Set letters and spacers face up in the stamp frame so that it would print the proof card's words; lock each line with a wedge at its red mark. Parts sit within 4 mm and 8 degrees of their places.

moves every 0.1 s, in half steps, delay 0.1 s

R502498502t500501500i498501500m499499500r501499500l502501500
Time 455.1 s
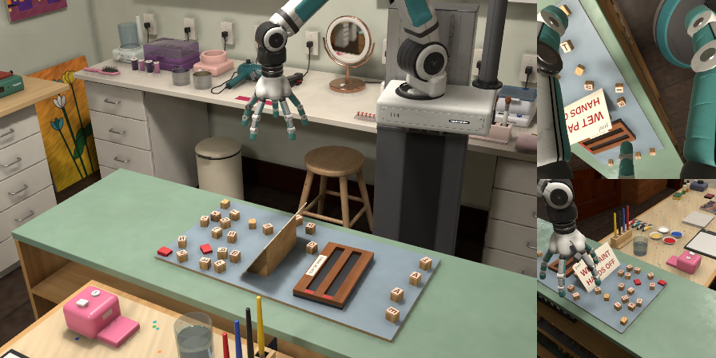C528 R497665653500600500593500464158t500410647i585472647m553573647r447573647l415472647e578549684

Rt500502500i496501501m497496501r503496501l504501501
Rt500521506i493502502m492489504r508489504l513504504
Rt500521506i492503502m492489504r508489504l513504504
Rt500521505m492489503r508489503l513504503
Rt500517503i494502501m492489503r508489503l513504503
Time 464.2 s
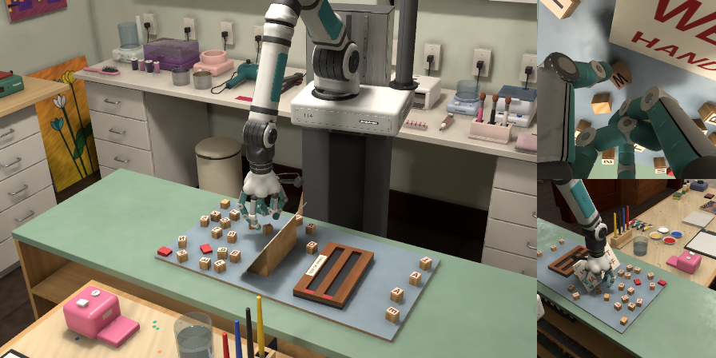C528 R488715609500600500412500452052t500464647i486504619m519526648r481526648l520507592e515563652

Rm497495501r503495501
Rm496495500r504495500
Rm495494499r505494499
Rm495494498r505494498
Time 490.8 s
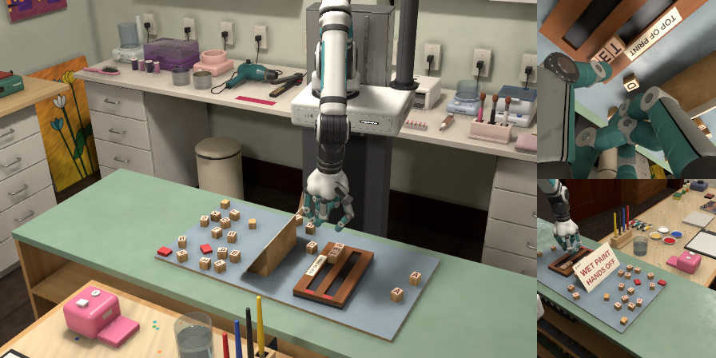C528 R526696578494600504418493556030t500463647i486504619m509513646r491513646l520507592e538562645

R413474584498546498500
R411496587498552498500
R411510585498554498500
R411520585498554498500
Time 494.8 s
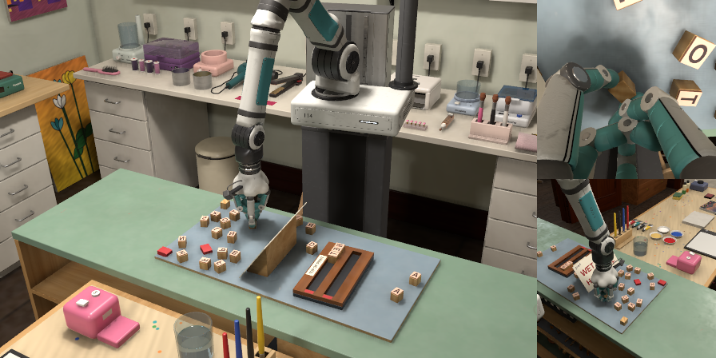C528 R480721621500600500500500600019t500474647i486504619m507511648r493511648l520507592e507565654

hold
R500496502t500505498
R500478502
R502454500498498500500
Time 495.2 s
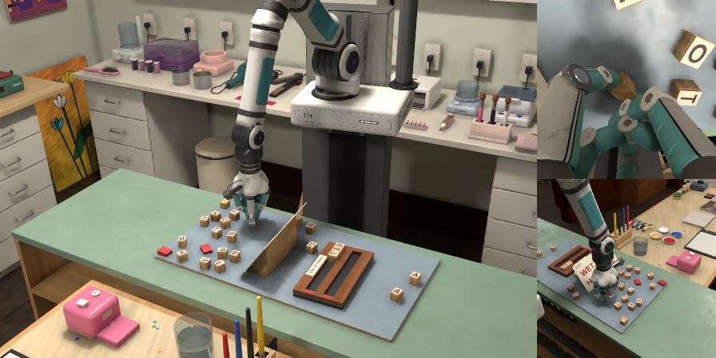C528 R480720621500600500500500600019t500475647i486504619m508512649r493512648l520507592e507565654

R511424491498492500500
R523408476498482500500
R543412452498468500500
R561426432496458498500
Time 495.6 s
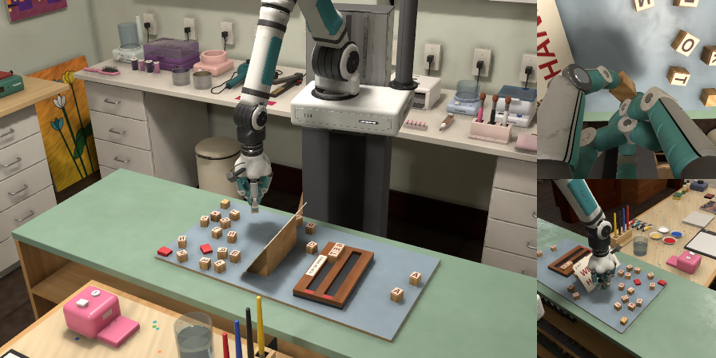C528 R483704617499600499490501600019t500475647i486504619m508512649r493512648l520507592e515557662

R573442419494452497500
R575454413494448497500
R580466410494446497500
R580474410494446495500
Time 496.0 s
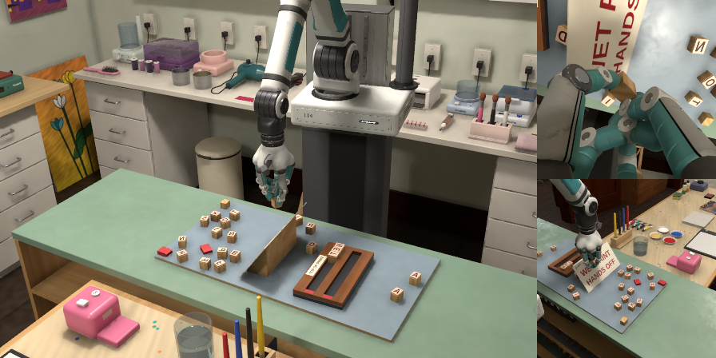C528 R501692597502600495451505587019t500475647i486504619m508512649r493512648l520507592e527553662

R580484410495448493500
R580494408495450493500
R578518409495452493500
R571542417494458495500
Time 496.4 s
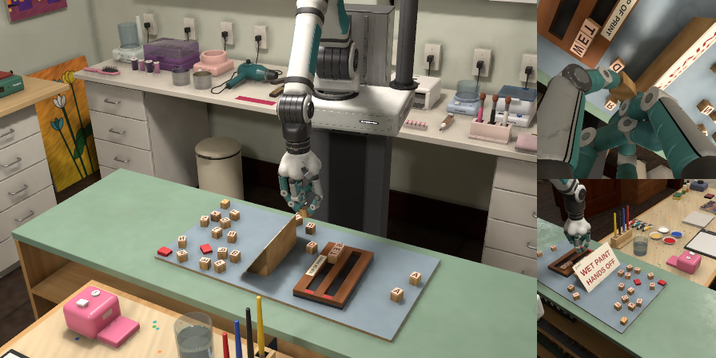C528 R516690580507600494426509566019t500475647i486504619m508512649r493512648l520507592e531556656

R555570437496466496500
R536586459496474496500
R516582482496484496500
R505562494496492498500
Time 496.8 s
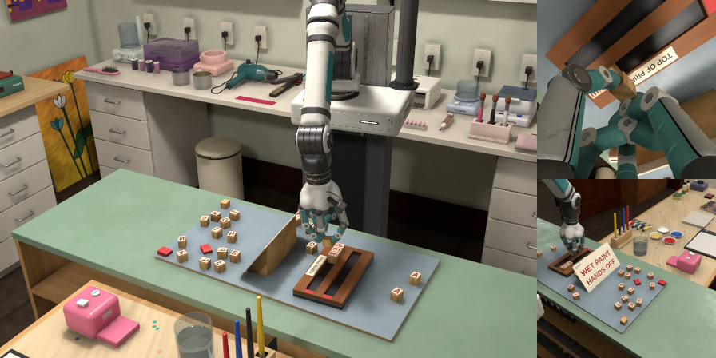C528 R527707567511599495412512546019t500475647i486504619m508512649r493512648l520507592e533569638

R500532500
R500510502
hold
hold
